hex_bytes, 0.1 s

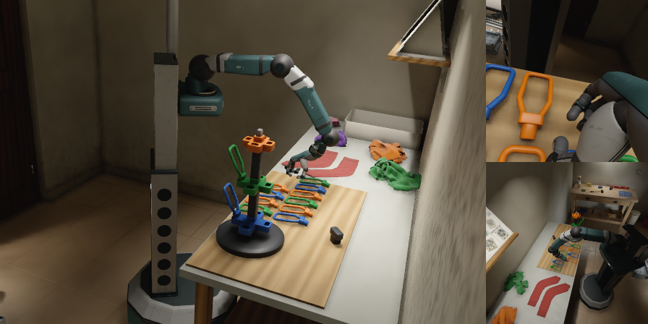R 278 814 1786, -19 93 -32, -71 10 70, 15, tips 17 26 107, 17 68 108, 6 43 74. Base. Camera 1727, 3 39 92, 100 -7 0

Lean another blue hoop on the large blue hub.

76A80E83D7F972F6ADDA3800800800800800800800800800800800800
